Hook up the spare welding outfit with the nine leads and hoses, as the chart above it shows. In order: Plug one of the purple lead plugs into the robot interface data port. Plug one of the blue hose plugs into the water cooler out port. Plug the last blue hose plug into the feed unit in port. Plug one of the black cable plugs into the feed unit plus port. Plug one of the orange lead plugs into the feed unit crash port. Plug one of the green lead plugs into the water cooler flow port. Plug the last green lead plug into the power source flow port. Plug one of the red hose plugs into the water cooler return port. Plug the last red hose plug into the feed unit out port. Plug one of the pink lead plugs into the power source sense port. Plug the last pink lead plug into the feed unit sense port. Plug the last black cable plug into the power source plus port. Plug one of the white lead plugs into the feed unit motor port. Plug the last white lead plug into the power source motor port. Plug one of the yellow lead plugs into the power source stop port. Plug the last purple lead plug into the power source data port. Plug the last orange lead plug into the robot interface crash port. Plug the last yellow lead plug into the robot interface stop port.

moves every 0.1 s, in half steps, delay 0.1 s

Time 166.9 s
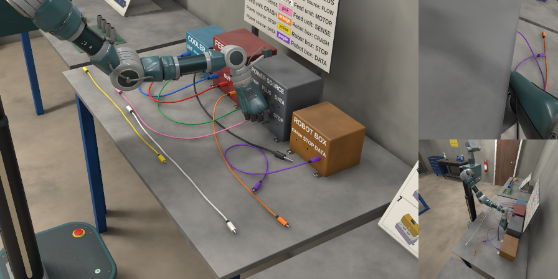C534 R542735621519591536539527412000t515538605i518560607m506545562r490544556l478542551e441685604

R505496510511506476500
R503494509510504480500
R506494508505502491500
hold
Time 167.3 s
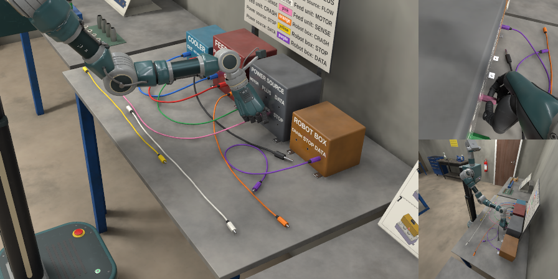C534 R542735621531586540538527412000t515538605i518560607m506545562r490544556l478542551e435689603

hold
R503496505t504512493i502488494
R498498501t500499500i500499500
R498498501500500500500i500501500
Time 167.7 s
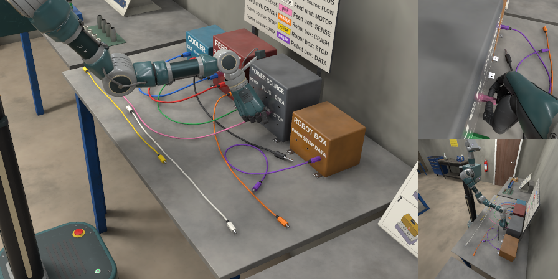C534 R542735621531586540538527412000t515538605i518560607m506545562r490544556l478542551e435689603

R498496501t500498500i500501500
R494484498t500498501i500501500
R486466490t500497500i500502499
R471452479t500496500i500503499
